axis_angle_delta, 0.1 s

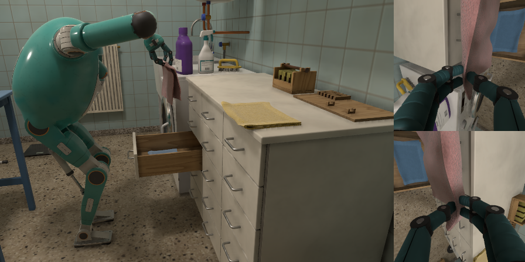R 473 -105 973, 54 0 -84, 84 0 54, 2, tips 0 -13 147, 12 6 147, -12 6 147. L 474 91 975, 53 1 -85, -85 0 -53, 3, tips 0 20 144, 12 0 145, -12 0 146. Base. Camera 309 -1533 1133, 19 92 -34, 98 -21 -1

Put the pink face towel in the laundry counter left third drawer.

right position: 0.4 0.2 -3.6; rotation: 0.00 1.00 0.00 0.5; gripper: 0.0; thumb: 0.0 2.2 -1.0; index: 0.0 -1.4 -0.6; middle: 0.0 -1.6 -0.7
left position: 0.4 0.3 -3.5; rotation: 0.00 1.00 0.00 0.5; gripper: 0.0; thumb: 0.0 -1.3 -0.5; index: 0.0 1.0 -0.5; middle: 0.0 1.2 -0.6
base: 0.0 0.0 0.0
